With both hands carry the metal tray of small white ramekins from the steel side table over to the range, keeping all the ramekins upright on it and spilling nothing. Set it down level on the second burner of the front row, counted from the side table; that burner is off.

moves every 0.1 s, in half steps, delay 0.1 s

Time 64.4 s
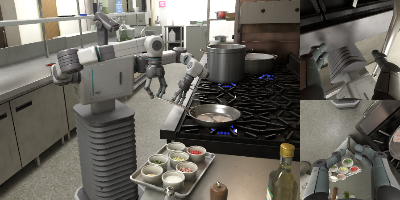C518 R510601573500600500585500553022t500480645i512519647m488519647e414556567 L540639656451585480465459416111t500564646i512437647m488437647e554584761

hold
hold
hold
hold
hold
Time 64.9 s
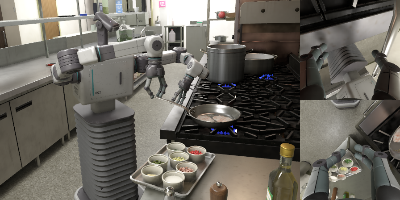C518 R510601573500600500585500553022t500480645i512519647m488519647e414556567 L540639656451585480465459416111t500564646i512437647m488437647e554584761

hold
hold
hold
hold
hold
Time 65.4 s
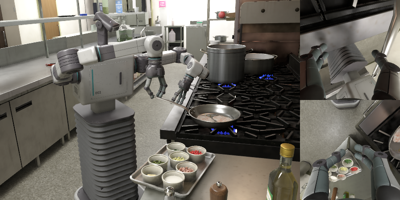C518 R510601573500600500585500553022t500480645i512519647m488519647e414556567 L540639656451585480465459416111t500564646i512437647m488437647e554584761

R495498498501502497500 L498490501
R494500492 L499480503t500498500i500503500m500503500
R489502481503504496500 L499462507t500492500i500509500m500509500e498508505
R485504472506508493500 L500446509t500489500i500512500m500512500
R481506460508512489500 L502430510t500490500i500512500m500512500
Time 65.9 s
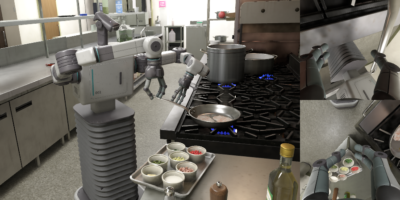C518 R509601569503600502586496550022t500480645i512519647m488519647e411557565 L541633657451585479465459416097t500558646i512444647m488444647e553585762

R478510453509512487500 L502428510t500493500i500512500m500512500
R474512441508516485500 L505430497499500498500t500495500i500512500m500512500
R473514433510518484500 L508440483496500497500t500495500i500512500m500512500
R471514430512518483500e448526478 L510452464496500497500t500493500i500512500m500512500
R469516426513520481500e446526479 L513462447496498495500t500492500i500512500m500512500
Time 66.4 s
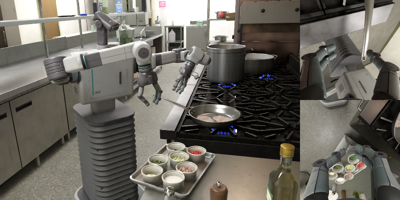C518 R503606552519598511591479535022t500480645i512519647m488519647e398564559 L543616653452585478464458416067t500547646i512463647m488463647e556585759

R470516428513520481500e448526483 L516474426495498494500t500491500i500512500m500512500
R470516428513520481500 L518484412493498494500t500491500i500512500m500512500
R470514428511520481500 L521494399492498493500t500489500i500512500m500512500
R468516429512518483500 L519502396491496491500t500488500i500505500m500505500
R469516430512518483500 L519504396491496491500t500488500i500505500m500505500
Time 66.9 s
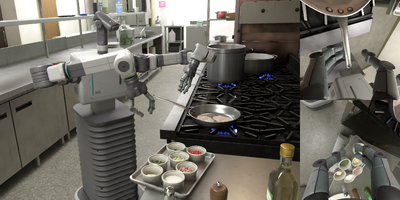C518 R496610533537592517591461515022t500480645i512519647m488519647e385571555 L549614628458586472464456418037t500532646i512477647m488477647e567586739

R471514430513520481500 L519506396491496491500t500488500i500504500m500504500
R471516430513520481500 L521506395491496491500t500497499e523500409
R469516430513520481500 L519504396491498491500t500491497i500510498m500510498e518496407
R469516430511520481500 L519504396491498491500t500496500i500501500m500501500
R469516430511520481500e483522497 L519506396489496492500t500493499i500504499m500504499
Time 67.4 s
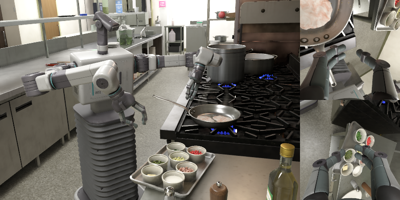C518 R490615516553583519585447496022t500480645i512519647m488519647e376579554 L555616603464587466462453420019t500521644i512485646m488485646e573586715

R472516431511518481500e488520499 L520504398489496492500t500501501i500496501m500496501
R472516431511518481500e496522497 L520504398491496491500t500500501
R471516430514520482500 L521504395491496491500
R471516434514520482500 L521506395491496491500
R474514441510518484500 L521506395491498491500
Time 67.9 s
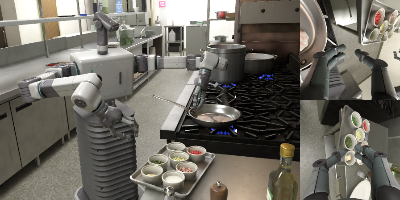C518 R484619497568571517573436475022t500480645i512519647m488519647e373585553 L561618575471586459461450423022t500520646i512481647m488481647e572586692

R479510450507514486500 L521504395489498492500
R483506459506512488500 L522504397489496492500
R485506469506510490500 L522506397489496492500
R491502482504506494500 L521506404491496491500
R493500490503504496500 L521504408492496493500
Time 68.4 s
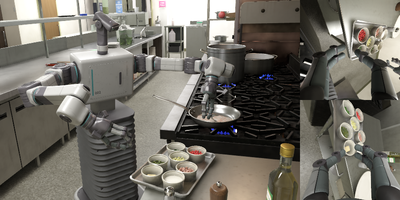C518 R480622487576563514563431465022t500480645i512519647m488519647e373589553 L567621548478585452459447426022t500520646i512481647m488481647e564586668

L516502426493498494500
R498496501 L512500441493498494500
L509498463
R500496504 L505498478496498497500
hold
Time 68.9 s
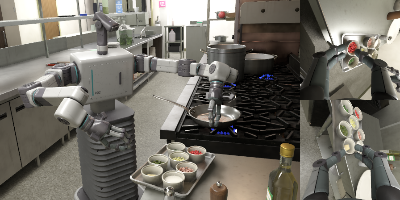C518 R480622486577563514563431464022t500480645i512519647m488519647e373589553 L570622533481583448458445427022t500520646i512481647m488481647e554586654

L500496500
L500496504
hold
hold
hold
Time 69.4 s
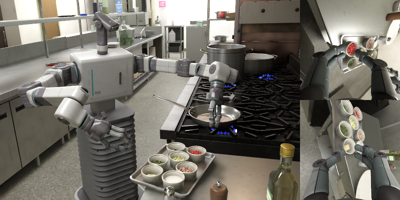C518 R480622486577563514563431464022t500480645i512519647m488519647e373589553 L570622533482583448458445427022t500520646i512481647m488481647e554586653

R501496506
L501496506
R501496506
hold
hold
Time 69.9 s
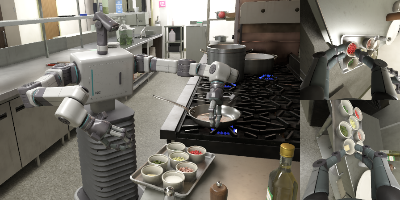C518 R480622486577563514563431464022t500480645i512519647m488519647e373589553 L570622533482583448458445427022t500520646i512481647m488481647e554586654

R499496503
hold
hold
hold
R500498504 L500500504
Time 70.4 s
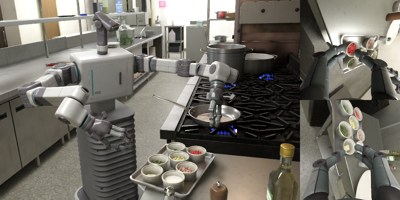C518 R480622486577563514563431464022t500480645i512519647m488519647e373589553 L570622533482583448458445427022t500520646i512481647m488481647e554586654

R502512504e519542498 L499514503e495514489
R501534502e522588494 L499534503502500499500e504534489
R500558500503500501500e523620493 L501554502e513556490
R501562497e523622492 L502562499e518568491
R502550499500500500500e519608493 L500552500e520564495
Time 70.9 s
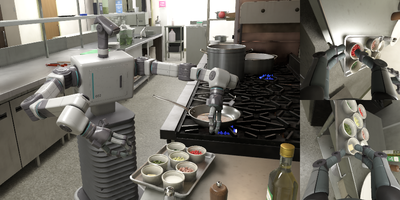C518 R480633486576563515563432463022t500480645i512519647m488519647e375610552 L571633532482584449458446427022t500520646i512481647m488481647e558595653

R500538504e516594492 L498538505e521558497
R497530508e516590492 L497528508e521556497
R496524506e521586492 L497524508e519554493
R496514506497500499500e524580491 L496514506e516550492
R500496504e525550497 L497496504498500501500e507528492
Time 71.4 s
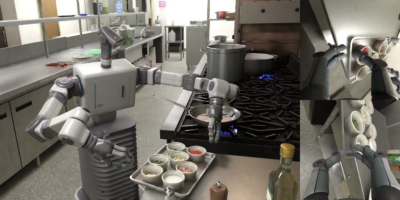C518 R480642486576563514563432464022t500480645i512519647m488519647e377634551 L571642533482584449458446427022t500520646i512481647m488481647e564610655

R500488504e521518498
hold
hold
hold
hold
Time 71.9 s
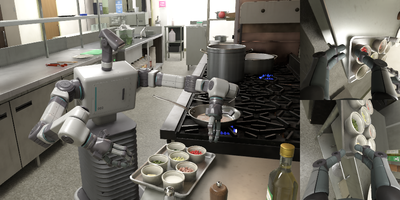C518 R480641487577563513563431464022t500480645i512519647m488519647e379636551 L570640533482583448458445427022t500520646i512481647m488481647e565611655

hold
L500498504
hold
hold
hold
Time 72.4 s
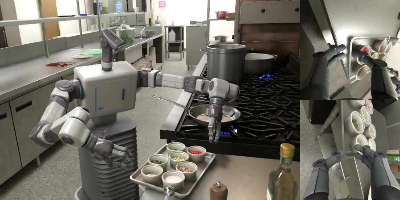C518 R480641486577563514563431464022t500480645i512519647m488519647e379636551 L571640533482583448458445427022t500520646i512481647m488481647e565611655

hold
hold
hold
hold
hold
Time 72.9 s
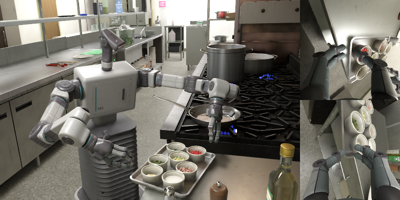C518 R480641486577563514563431464022t500480645i512519647m488519647e379636551 L571641533482583448458445427022t500520646i512481647m488481647e565611655

hold
hold
hold
hold
hold
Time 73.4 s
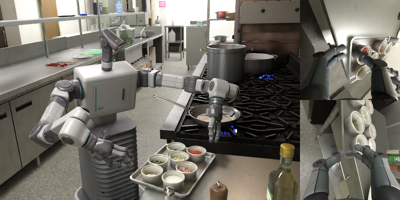C518 R480641486577563514563431464022t500480645i512519647m488519647e379636551 L571641533482583448458445427022t500520646i512481647m488481647e565611655

hold
hold
hold
hold
hold
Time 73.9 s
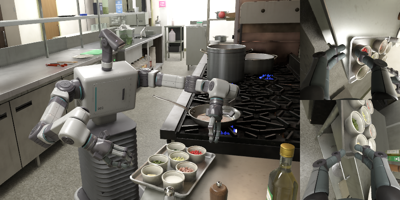C518 R480641486577563514563431464022t500480645i512519647m488519647e379636551 L571641533482583448458445427022t500520646i512481647m488481647e565611655

hold
hold
hold
hold
hold
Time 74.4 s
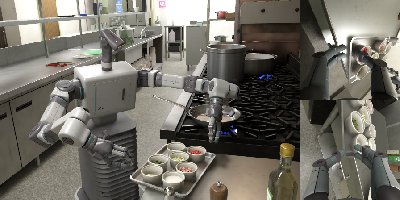C518 R480641486577563514563431464022t500480645i512519647m488519647e379636551 L571641533482583448458445427022t500520646i512481647m488481647e565611655

hold
hold
hold
hold
hold
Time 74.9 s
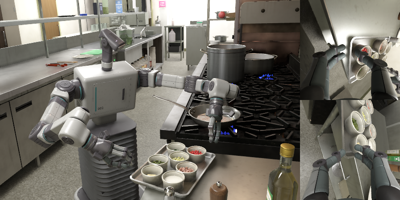C518 R480641486577563514563431464022t500480645i512519647m488519647e379636551 L571641533482583448458445427022t500520646i512481647m488481647e565611655

hold
hold
hold
hold
hold
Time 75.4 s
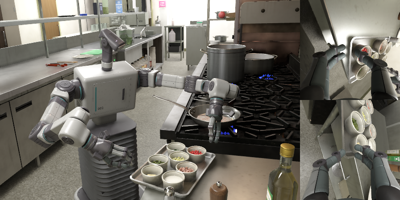C518 R480641486577563514563431464022t500480645i512519647m488519647e379636551 L571641533482583448458445427022t500520646i512481647m488481647e565611655

hold
hold
hold
hold
hold
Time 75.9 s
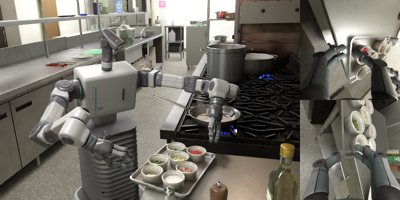C518 R480641486577563514563431464022t500480645i512519647m488519647e379636551 L571641533482583448458445427022t500520646i512481647m488481647e565611655

hold
hold
hold
hold
hold
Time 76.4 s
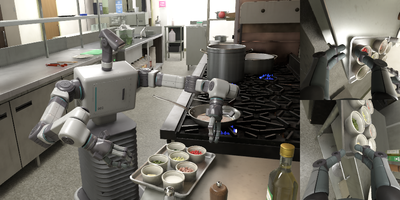C518 R480641486577563514563431464022t500480645i512519647m488519647e379636551 L571641533482583448458445427022t500520646i512481647m488481647e565611655

hold
hold
hold
hold
hold
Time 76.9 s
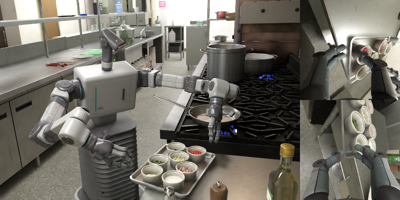C518 R480641486577563514563431464022t500480645i512519647m488519647e379636551 L571641533482583448458445427022t500520646i512481647m488481647e565611655

hold
hold
hold
hold
hold
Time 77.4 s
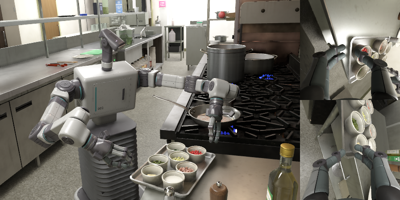C518 R480641486577563514563431464022t500480645i512519647m488519647e379637551 L571641533482583448458445427022t500520646i512481647m488481647e565611655

hold
hold
hold
hold
hold
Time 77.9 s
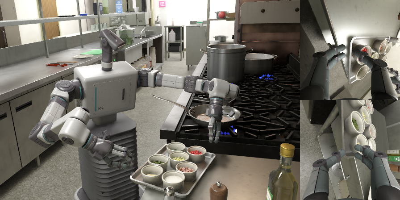C518 R480641486577563514563431464022t500480645i512519647m488519647e379637551 L571641533482583448458445427022t500520646i512481647m488481647e565611655

hold
hold
hold
hold
hold
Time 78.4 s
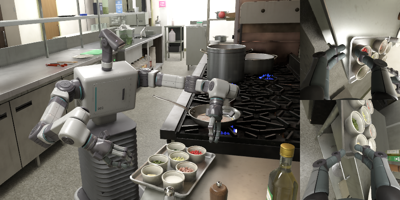C518 R480641486577563514563431464022t500480645i512519647m488519647e379637551 L571641533482583448458445427022t500520646i512481647m488481647e565611655

hold
hold
hold
hold
hold
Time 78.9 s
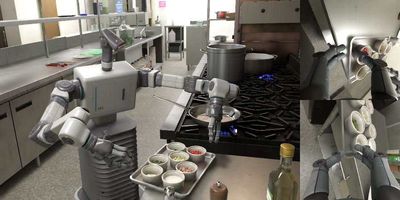C518 R480641486577563514563431464022t500480645i512519647m488519647e379637551 L571641533482583448458445427022t500520646i512481647m488481647e565611655

hold
hold
hold
hold
hold
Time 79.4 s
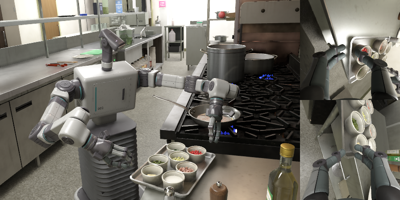C518 R480641486577563514563431464022t500480645i512519647m488519647e379637551 L571641533482583448458445427022t500520646i512481647m488481647e565611655

hold
hold
hold
hold
hold
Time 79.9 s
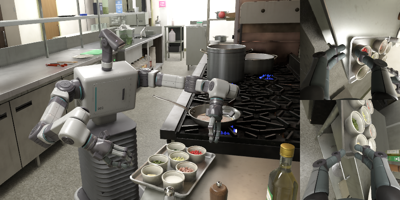C518 R480641486577563514563431464022t500480645i512519647m488519647e379637551 L571641533482583448458445427022t500520646i512481647m488481647e565611655

hold
hold
hold
hold
hold
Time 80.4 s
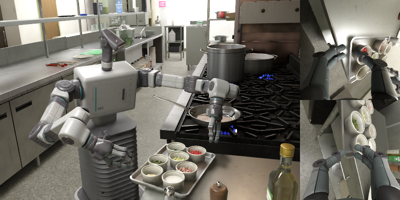C518 R480641486577563514563431464022t500480645i512519647m488519647e379637551 L571641533482583448458445427022t500520646i512481647m488481647e565611655

hold
hold
hold
hold
hold
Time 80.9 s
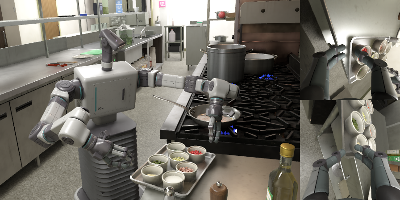C518 R480641486577563514563431464022t500480645i512519647m488519647e379637551 L571641533482583448458445427022t500520646i512481647m488481647e565611655

hold
hold
hold
hold
hold
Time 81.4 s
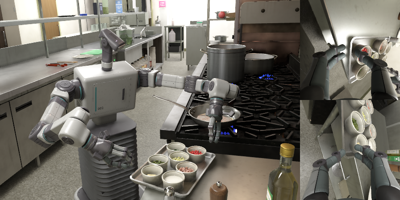C518 R480641486577563514563431464022t500480645i512519647m488519647e379637551 L571641533482583448458445427022t500520646i512481647m488481647e565611655

hold
hold
hold
hold
hold
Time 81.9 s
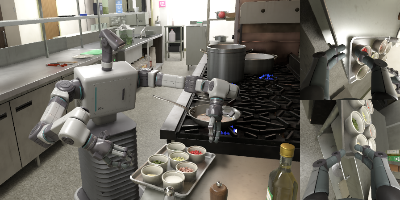C518 R480641486577563514563431464022t500480645i512519647m488519647e379637551 L571641533482583448458445427022t500520646i512481647m488481647e565611655

hold
hold
hold
hold
hold
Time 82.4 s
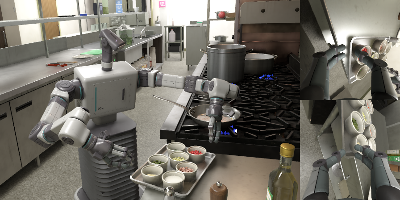C518 R480641486577563514563431464022t500480645i512519647m488519647e379637551 L571641533482583448458445427022t500520646i512481647m488481647e565611655

hold
hold
hold
hold
hold
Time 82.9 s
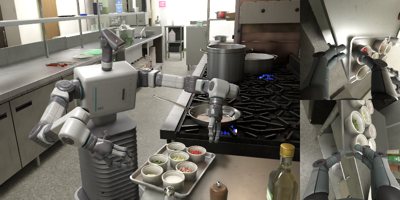C518 R480641486577563514563431464022t500480645i512519647m488519647e379637551 L571641533482583448458445427022t500520646i512481647m488481647e565611655

hold
hold
hold
hold
hold
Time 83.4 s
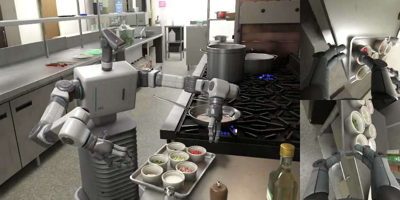C518 R480641486577563514563431464022t500480645i512519647m488519647e379637551 L571641533482583448458445427022t500520646i512481647m488481647e565611655

hold
hold
hold
hold
hold
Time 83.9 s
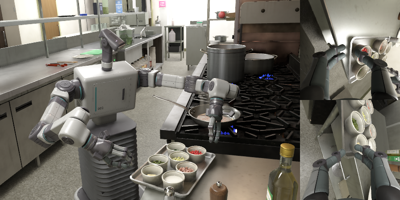C518 R480641486577563514563431464022t500480645i512519647m488519647e379637551 L571641533482583448458445427022t500520646i512481647m488481647e565611655

hold
hold
hold
hold
hold
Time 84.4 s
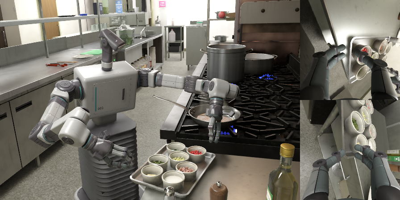C518 R480641486577563514563431464022t500480645i512519647m488519647e379637551 L571641533482583448458445427022t500520646i512481647m488481647e565611655

hold
hold
hold
hold
hold
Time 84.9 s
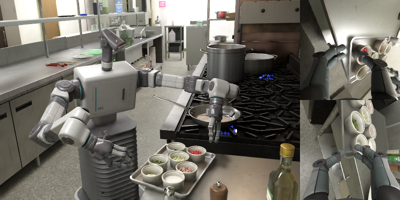C518 R480641486577563514563431464022t500480645i512519647m488519647e379637551 L571641533482583448458445427022t500520646i512481647m488481647e565611655

hold
hold
hold
hold
hold
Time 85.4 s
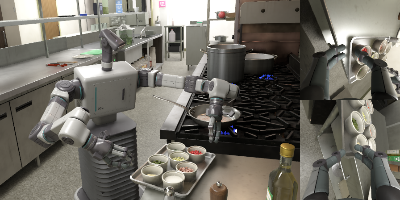C518 R480641486577563514563431464022t500480645i512519647m488519647e379637551 L571641533482583448458445427022t500520646i512481647m488481647e565611655

hold
hold
hold
hold
hold
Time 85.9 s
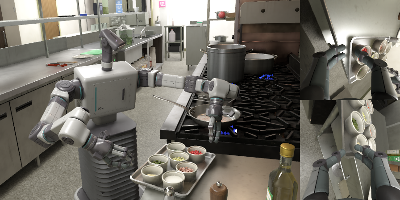C518 R480641486577563514563431464022t500480645i512519647m488519647e379637551 L571641533482583448458445427022t500520646i512481647m488481647e565611655

hold
hold
hold
hold
hold
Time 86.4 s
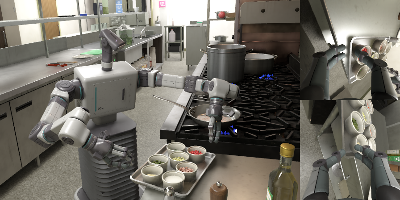C518 R480641486577563514563431464022t500480645i512519647m488519647e379637551 L571641533482583448458445427022t500520646i512481647m488481647e565611655

hold
hold
hold
hold
hold
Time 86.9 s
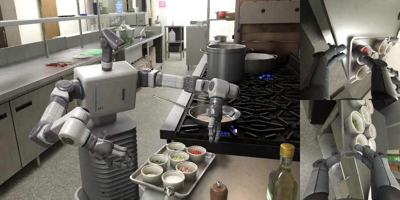C518 R480641486577563514563431464022t500480645i512519647m488519647e379637551 L571641533482583448458445427022t500520646i512481647m488481647e565611655

hold
hold
hold
hold
hold
